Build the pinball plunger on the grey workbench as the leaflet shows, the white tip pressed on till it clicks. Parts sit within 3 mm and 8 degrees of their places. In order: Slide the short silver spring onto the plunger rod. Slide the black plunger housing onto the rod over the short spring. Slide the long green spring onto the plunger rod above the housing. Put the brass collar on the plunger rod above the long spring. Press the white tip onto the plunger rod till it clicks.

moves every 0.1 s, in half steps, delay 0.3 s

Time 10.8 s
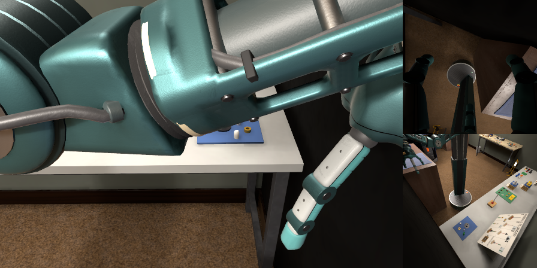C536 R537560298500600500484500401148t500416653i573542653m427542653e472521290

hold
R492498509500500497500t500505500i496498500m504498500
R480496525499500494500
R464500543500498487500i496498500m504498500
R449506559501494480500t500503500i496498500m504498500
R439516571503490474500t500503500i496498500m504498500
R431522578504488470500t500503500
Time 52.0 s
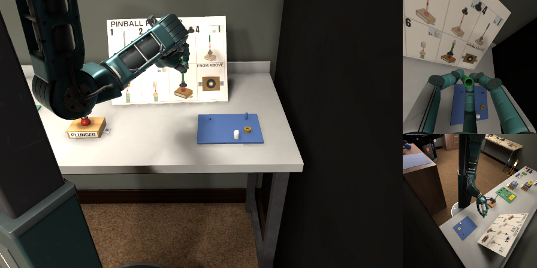C536 R477594472529560575595485474008t500478656i506503654m493504654e435568375

R410480499493464499500
R419482498489466504500
R424484497482468509500
R426484496480468509500
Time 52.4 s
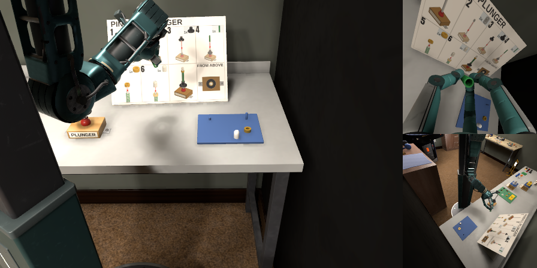C536 R457589473512562577598481500008t500478656i506503654m493504654e436568372

R423482493480468509500
R415482487480470509500
R407482483478470508500
R403484477476474504500
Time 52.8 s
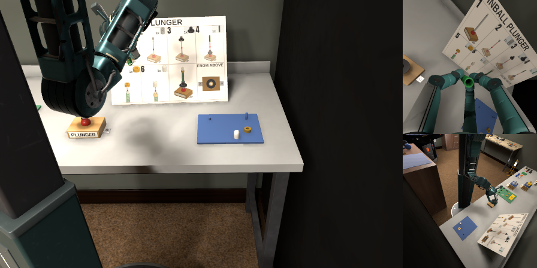C536 R440586471491572569596488525008t500478656i506503654m493504654e441569379

R402484471477478502500
R412488469479482501500
R426492470483488499500
R445500475488494498500
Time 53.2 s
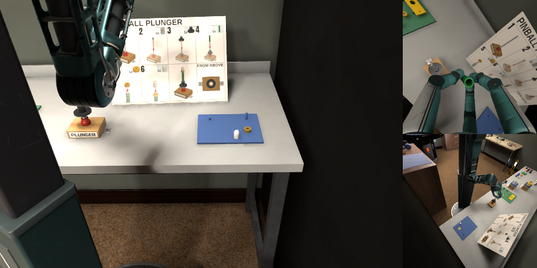C536 R419583466478582553590497544008t500478656i506503654m493504654e443569386

R463504482
R480504489
hold
hold
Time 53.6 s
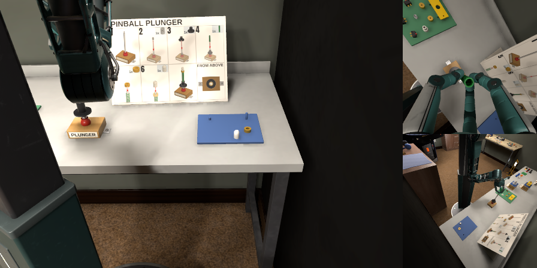C536 R407583460476587544587499549008t500478656i506503654m493504654e442569388

hold
hold
hold
R500508500
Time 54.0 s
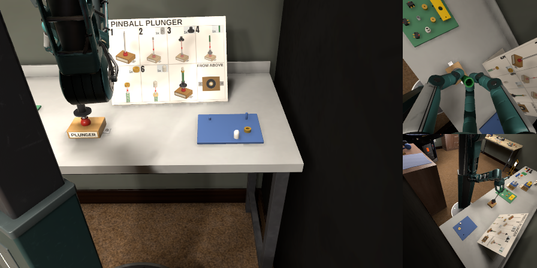C536 R406583460476586544587500549008t500478656i506503654m493504654e442569388

R500514500
R503516500
R503516500
R500516500
R499516502
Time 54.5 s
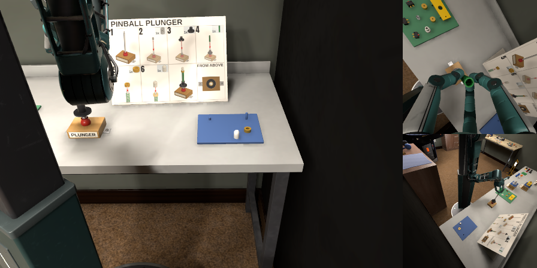C536 R406585460476586544587500549008t500478656i506503654m493504654e442569386

R500514500
R500512500
hold
R500502500
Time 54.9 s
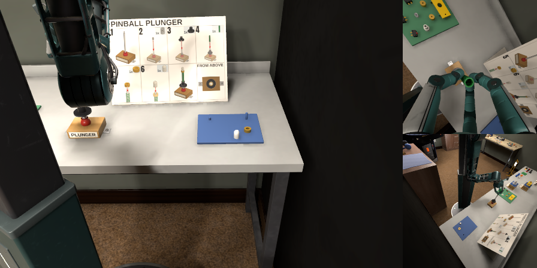C536 R406588460476586544587500549008t500478656i506503654m493504654e443569385

hold
hold
R500518500
R500538500
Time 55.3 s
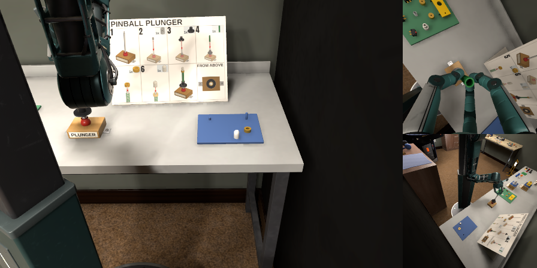C536 R406589460476586544587500549008t500478656i506503654m493504654e443569384

R501554498
R501560498
R501560498
R500556500
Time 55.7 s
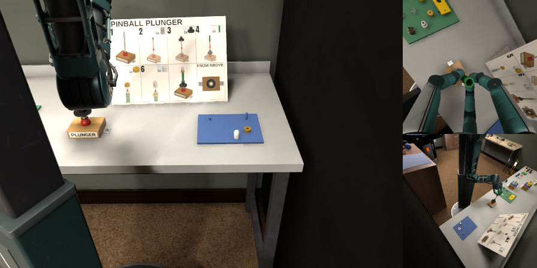C536 R406596460476586544587500549008t500478656i506503654m493504654e443569381

R500546500
R500536500
R500518500
R500506500
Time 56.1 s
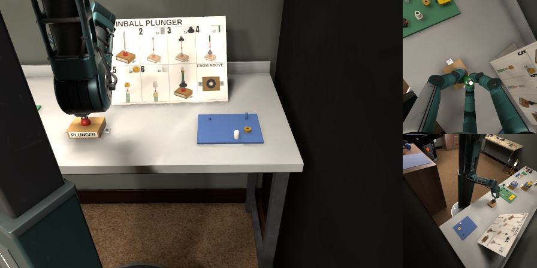C536 R406607460476586544587500549008t500478656i506503654m493504654e443569379

hold
hold
Rt500495499i504502500m496502500
Rt500496498
Rt500496498
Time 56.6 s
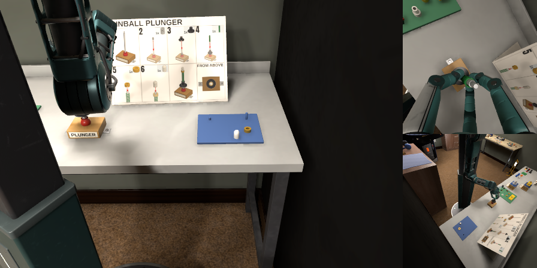C536 R406610460475586544587500549008t500478656i506503654m493504654e444568378

Rt500496498i504502500m496502500
Rt500495499i504502500m496502500
Rt500496499
Rt500499499i504502500m496502500
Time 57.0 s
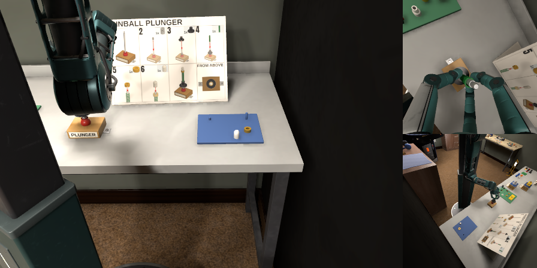C536 R406611460476586544587500549016t500473654i509505653m490506654e444569378

Ri504502500m496502500
hold
Ri504502500m496502500
Ri504502500m496502500
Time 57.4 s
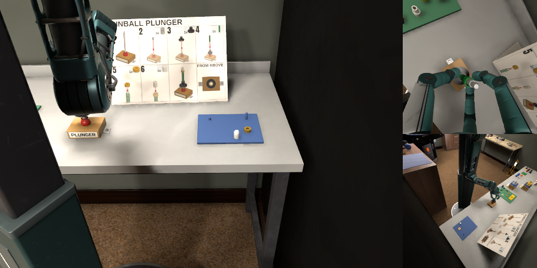C536 R406611460476586544587500549024t500469653i513507653m487508654e444569378

Rt500501500
R503496497t500504500i506503499m495503499
R507484485
R514470470t500502500
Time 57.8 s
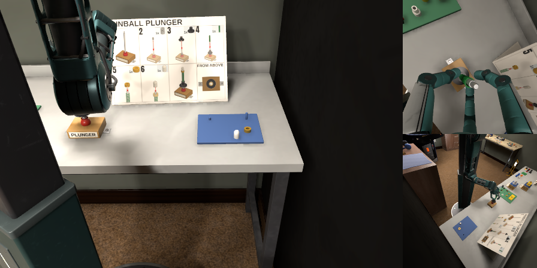C536 R406611460476586544587500549031t500470653i517510653m482510654e444569378

R524456458
R538452456
R564470488494508501500
R589492524492516501500
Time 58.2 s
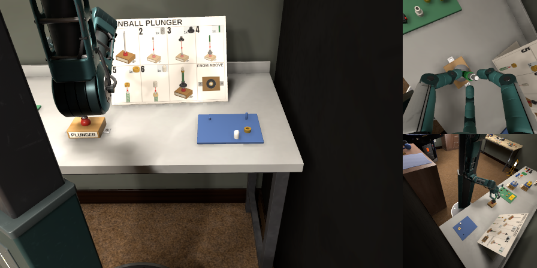C536 R408606456476586544587500549035t500474653i522513652m478513653e444568373

R598506539492526501500
R593510535492534501500
R582508523492538501500
R572506513493538502500
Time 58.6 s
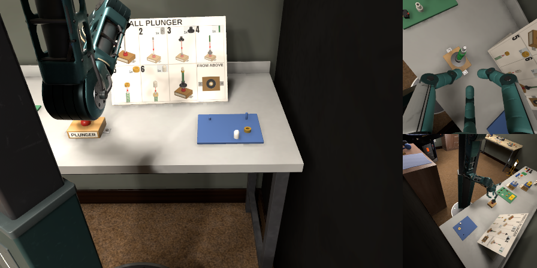C536 R423601455478588543591502542036t500473653i522513652m477513653e441568375

R566506508496538502500
R560506508496540502500
R556508507494540501500
R553508505497538500500
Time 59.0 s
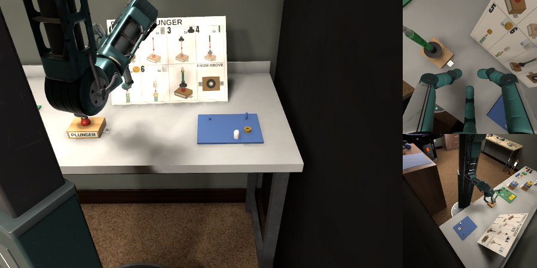C536 R438603459487590542598505520036t500473653i522513652m477513653e441569378

R550506502497538500500
R550506499500538500500
R548506498500538500500
R547506497500540500500
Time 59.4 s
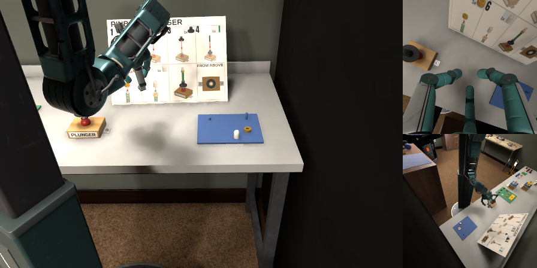C536 R451604460497591542599507491036t500473653i522513652m477513653e440568378

R545506498503540503500
R545506498503538505500
R547508497504536508500
R548508495504536508500
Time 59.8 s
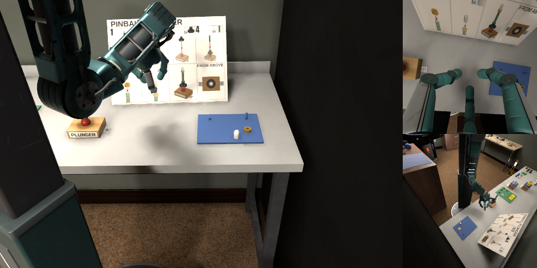C536 R463605460510591540591508460036t500473653i522513652m477513653e437568376

R546508494505538507500
R543508494505538507500
R543508494505538509500
R546508494505538509500
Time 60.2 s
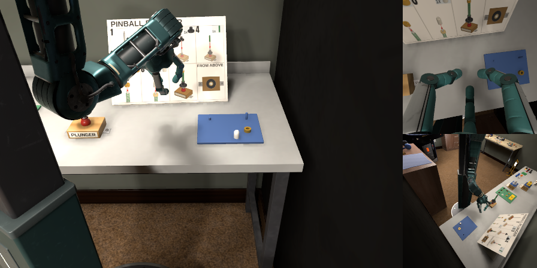C536 R472607460514591540579514440036t500473653i522513652m477513653e436568376

R546508494504536508500
R546508494502536510500
R546508494500536510500
R546510494497536510500
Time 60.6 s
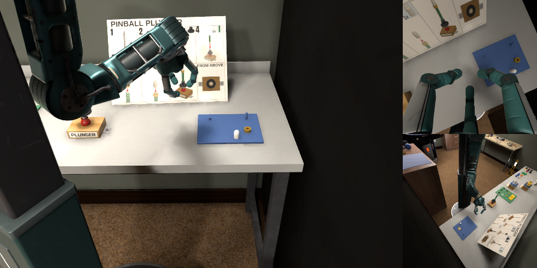C536 R483609458520591538555522419036t500473653i522513652m477513653e435568376

R546512494495536512500
R549512494496536515500
R549512494496536515500
R552512494494536513500
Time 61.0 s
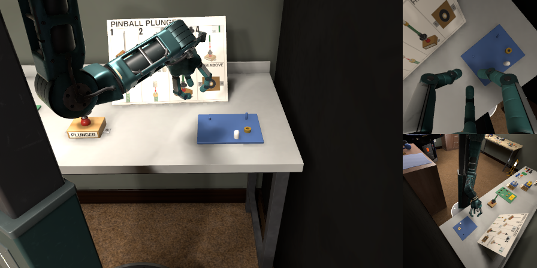C536 R492611457522592532533524409036t500473653i522513652m477513653e436568378

R552514494493536512500
R555516493493536512500
R558520493493534512500
R562522494491534514500
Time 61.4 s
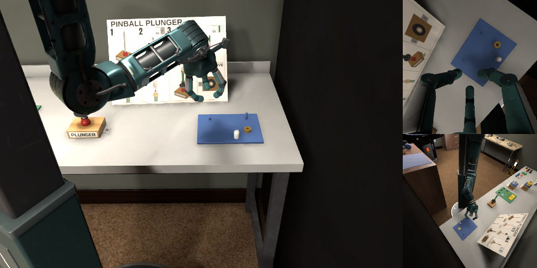C536 R503614455518596522502522403036t500473653i522513652m477513653e443569384

R568528493490534515500
R572534492489532517500
R570542493486526517500
R563546495486518517500
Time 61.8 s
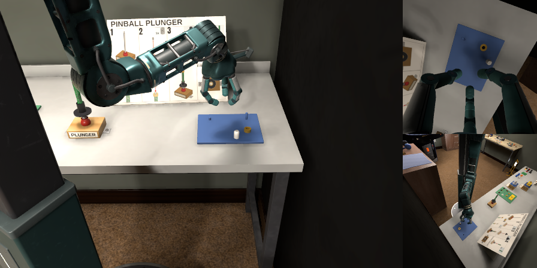C536 R516618454513598512475515404036t500473653i522513652m477513653e453568391

R542546496490510512500
R521540497493506505500
R507524498
hold
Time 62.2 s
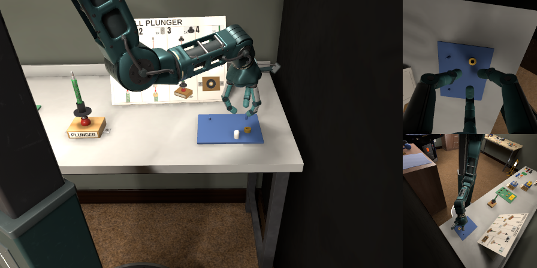C536 R530628452501600502458502409036t500473653i522513652m477513653e467564400

hold
hold
Rt500503500i498499500m502499500
Rt500505498i496498498m505497498
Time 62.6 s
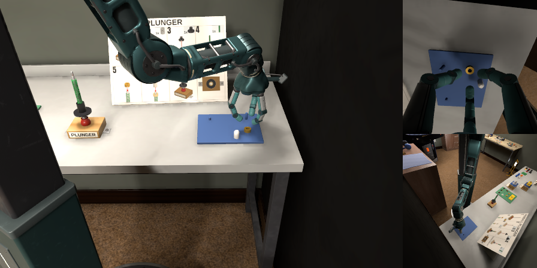C536 R531632452500600500456500410036t500473653i522513652m477513653e469563401

Rt500513495i486492494m515491493
Rt500503499i498499499m503498499
Rt500507497i491495496m509495496
Rt500494503i506504504m493504504
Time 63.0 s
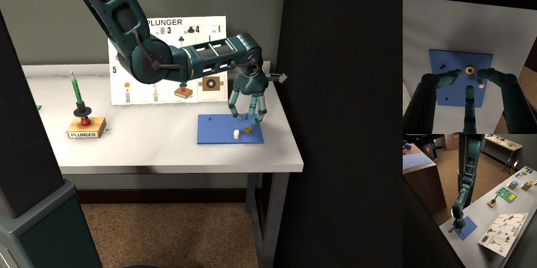C536 R531632452500600500456500410032t500476652i521512652m479512652e469563401

hold
hold
hold
R500514500
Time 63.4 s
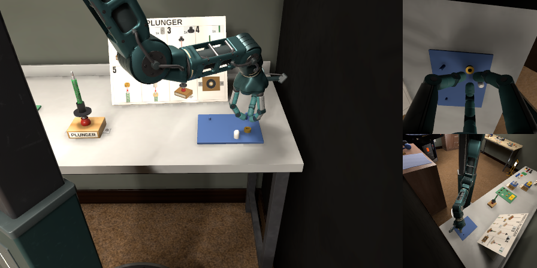C536 R531632452500600500456500410019t500481651i515509650m485508650e469563401

R500528500
R500536500
R502538501
R500532500
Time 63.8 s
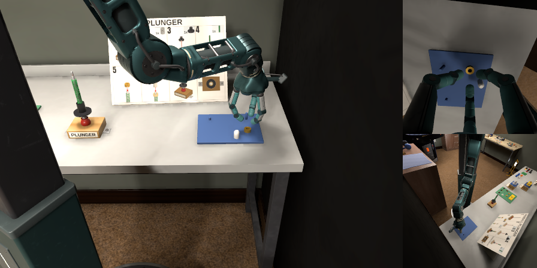C536 R531634452500600500456500410029t500477653i520511653m480511653e469563401

R500524500
R500512500
R500504500
hold
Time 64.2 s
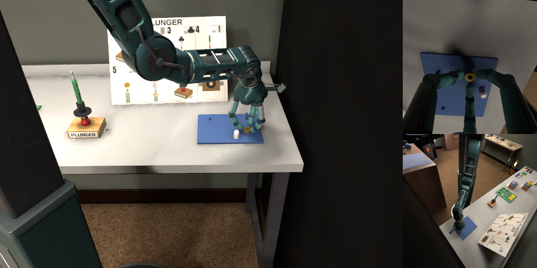C536 R531640452500600500457500410029t500477653i520511653m480511653e471562402

hold
Rt500505500i495497500m504497500
hold
Rt500505500m505497500
Rt500505500i495497500m505497500
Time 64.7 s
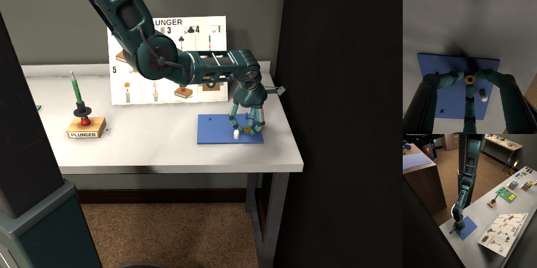C536 R531642452500600500456500410029t500477653i520511653m480511653e471562402

Rt500505500i494497500m505497500
Rt500500499i494497499m505497499
Rt500503498i494497497m505497497
Rt500507496i491495494m509495494
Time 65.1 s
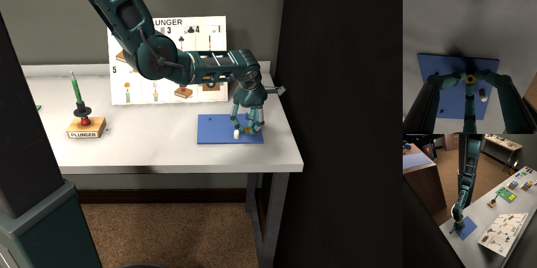C536 R531642452500600500456500410019t500483653i516509653m484509653e471562402

Rt500510496i488493492m511493493
hold
Ri488493494
hold
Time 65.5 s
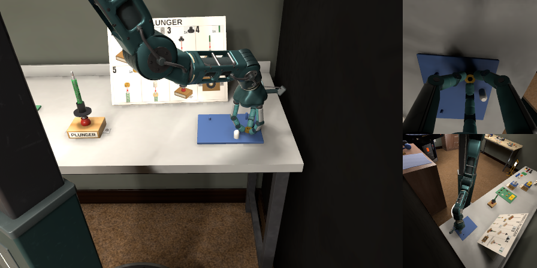C536 R532642452501600500456500410016t500484652i515509653m486508652e471562402

hold
R499478502
R496454502503500500500
R481434505506496492500
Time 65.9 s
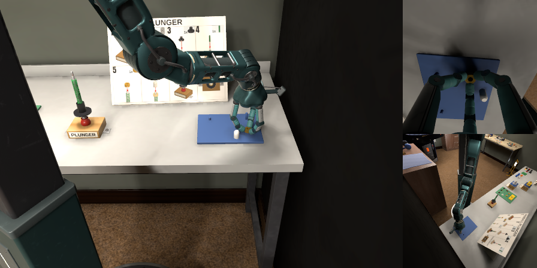C536 R531642452500600500456500410016t500484652i515509652m486508652e471562402

R462426508513492485500
R439424514517486480500
R421428520519482480500
R414438523519476480500
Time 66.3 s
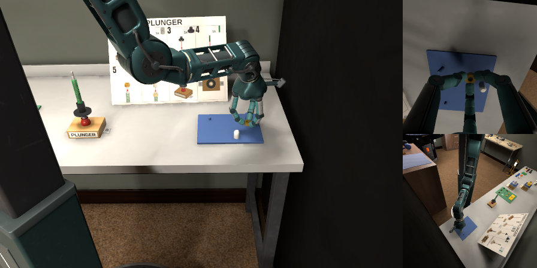C536 R529632453504600503458504409016t500484652i515509652m486508652e463565397

R414446523519472480500
R416456524518470481500
R417462522517470483500
R421468520516468484500
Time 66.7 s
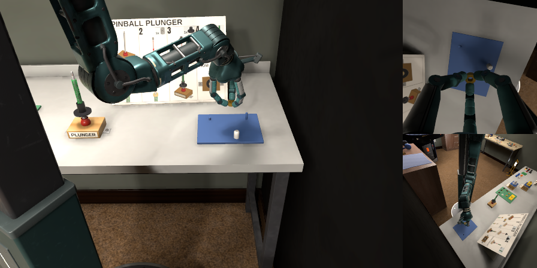C536 R515619456516597516471520407016t500484652i515509652m486508652e449568389

R422470519513468487500
R419472519508466491500
R417472519502462494500
R417474519498460496500
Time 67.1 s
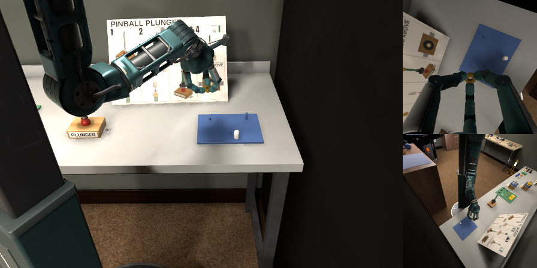C536 R498610461524592532496534406016t500485652i515509652m486508652e438568379

R416476517497462497500
R415478515497462497500
R415478513497462497500
R414478510497462497500
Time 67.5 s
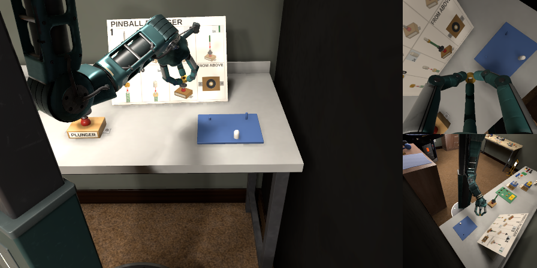C536 R478603466518589541526536410016t500485652i515509652m486508652e435568372

R413480508497462497500
R415480505490464500500
R418480502483466502500
R419482501480468502500
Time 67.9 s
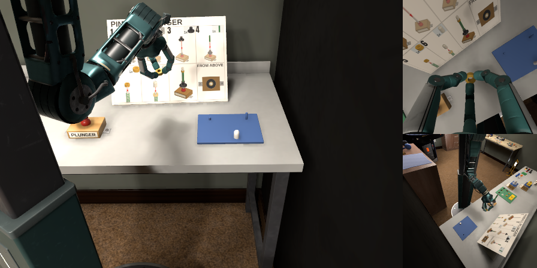C536 R460599468509590542550532420016t500485652i515509652m486508652e437568371

R415482500477468502500
R409482495476470501500i488492494m510495495
R405482489474472500500
R400482483473474498500
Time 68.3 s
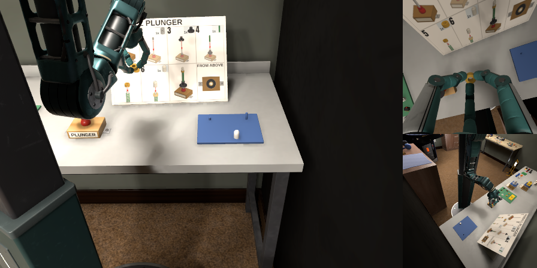C536 R441595468500595532569523432016t500485652i515509652m486508652e442569378

R397482477474478497500
R407484475475484495500
R419490475478490495500
R440498479486494499500i488492493m510495495
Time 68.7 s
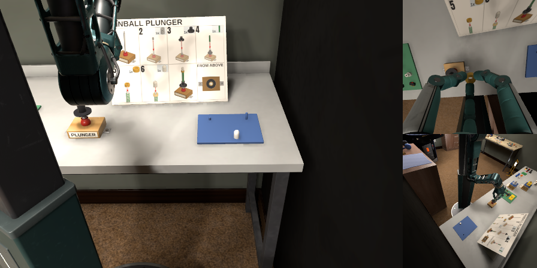C536 R421591465497599514582510444016t500485652i515509653m486508652e442568391

R459504484493498499500i488492493m510495495
R482504490i488492493m510495495
R495502496i489492494m511495495
Ri489492494m511495495
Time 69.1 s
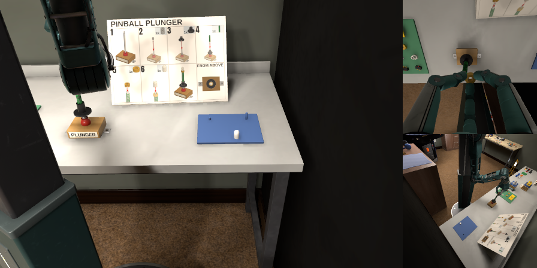C536 R406590460500600501586501449016t500484652i515509653m486508652e439568397

Ri489492494m511495495
Ri489492494m511495495
R500504500i489492494m511495495
R498510499i489492494m511495495
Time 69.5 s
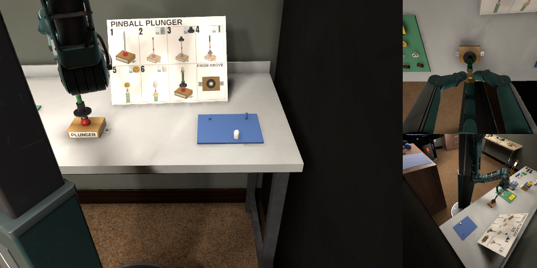C536 R404590458500600500586500449016t500484652i515509652m486508652e438568397

R498514499i489492494m511495495
R500516500i489492494m511495495
R500516500i489492494m511495495
R500514500i489492494m511495495
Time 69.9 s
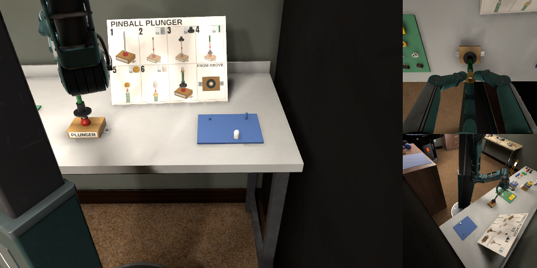C536 R403592458500600500586500448016t500484652i515509652m486508652e438568396

R500514500i489492494m511495495
R500516500i489492494m511495495
R500514500i489492493m511495494
R500512500i489492494m511495494
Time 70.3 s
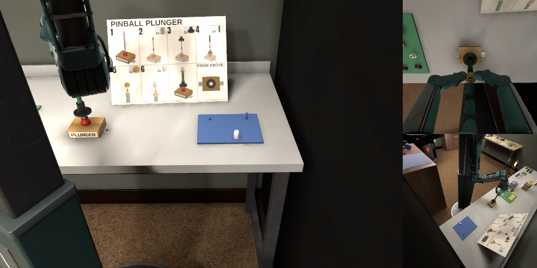C536 R403595458500600500586500449016t500484652i515509652m486508653e439568395

Ri489492494m511495494
Ri489492494m510496495
Ri489492494m510496495
Ri489492494m510496495
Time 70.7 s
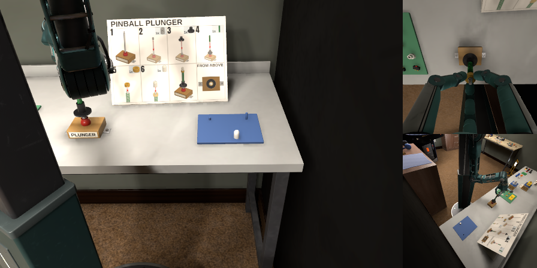C536 R403598458500600500586500448016t500484652i515509652m486508652e439568393

Rt500506497i492494495m508497496
Rt500502499i497498499m503499499
Rt500499500i501500500m499500500
Rt500499500
Rt500498500i501501500m498501500
Rt500498500i502501500m498501500
Rt500495500i504503500m495503500
Rt500495500
Ri502501500
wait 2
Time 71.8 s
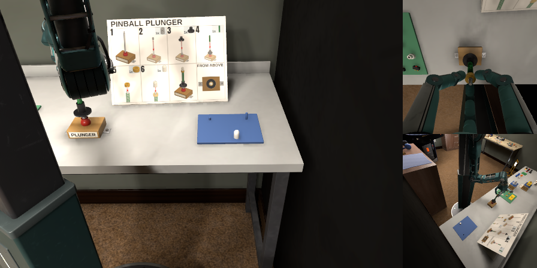C536 R403598458500600500586500449025t500480652i519511653m482510653e439568393

hold
R500478500t500501500i498499499m502499499
R507456501t500508497i489494495m510494495
R532458508506502502500t500502500i498499500m502499500
R563476515510504503500t500506498i493496497m507496497
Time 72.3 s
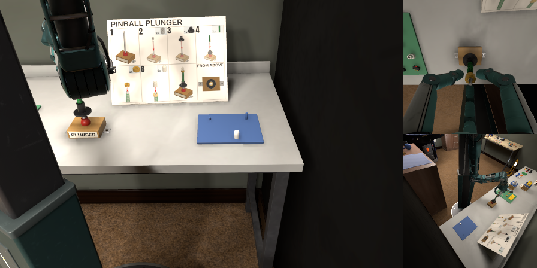C536 R403598458500600500586500449030t500477652i520512653m480512653e439568394

R590496520515510504500t500513494i484491491m516491491
R606508520519518505500t500498501i503502501m498501501
R609516512523524503500i507504504m493504504
R607518508523528501500
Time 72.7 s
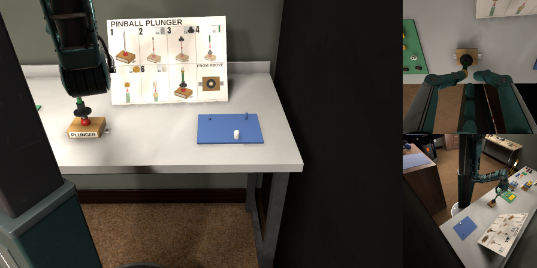C536 R412590461498600505585504447016t500483651i513508650m486508650e441568392

R600518505521532499500
R592518501520534501500
R588518497518534500500
R585518495517534498500
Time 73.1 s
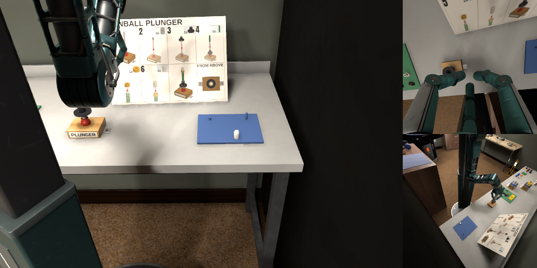C536 R435594464497598521573516434022t500480652i516509652m483510652e442569380

R583518493513536497500
R583518491508538499500
R581518486504538501500
R582520485502538501500
